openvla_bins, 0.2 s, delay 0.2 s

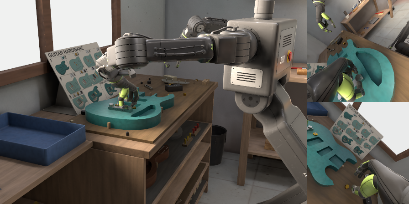R 92 -178 1651, -1 96 29, -96 -10 27, 27, tips 15 26 124, 24 68 125, 6 68 125, -10 40 66, -21 39 60. L -99 26 1375, -1 96 29, -57 23 -79, 12, tips 18 -28 107, 18 -65 108, 6 -44 66, -10 -42 58, -22 -41 53. Base. Camera 496, 1 -96 -29

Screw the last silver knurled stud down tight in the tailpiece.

128 128 128 128 128 128 73 128 128 128 128 128 128 128 128 128 128 128 128 128 128 128 128 128 127 127 87 116 33 128 128 128 128 128 128 128 129 129 128 128 129 128 128 129 128 128 128
